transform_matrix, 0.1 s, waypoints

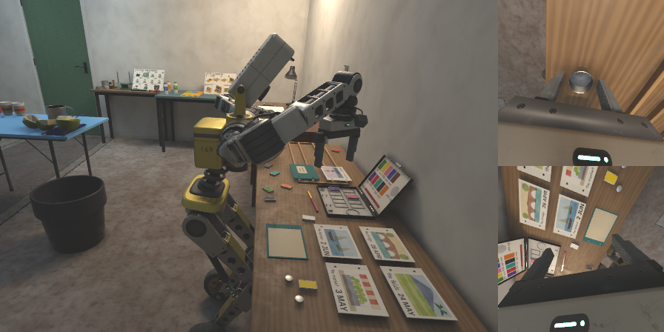R 349 -310 308, 0 0 -100, -83 -56 0, 110. L 160 568 22, 0 0 -100, 100 4 0, 62. Base. Camera 164 -1102 596, -7 92 -38, 100 9 4
right matrix: 0.555 -0.832 0.001 0.349 -0.832 -0.555 0.001 -0.310 0.000 -0.002 -1.000 0.308; gripper: 0.110
left matrix: -0.036 0.999 0.004 0.160 0.999 0.036 0.003 0.568 0.003 0.004 -1.000 0.022; gripper: 0.062
base: 0.000 0.000 0.000

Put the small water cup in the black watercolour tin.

right matrix: 0.555 -0.832 0.001 0.349 -0.832 -0.555 0.001 -0.310 0.000 -0.002 -1.000 0.307
left matrix: -0.044 0.999 0.006 0.160 0.999 0.044 0.004 0.568 0.003 0.006 -1.000 0.023; gripper: 0.036
base: 0.000 0.000 -0.001
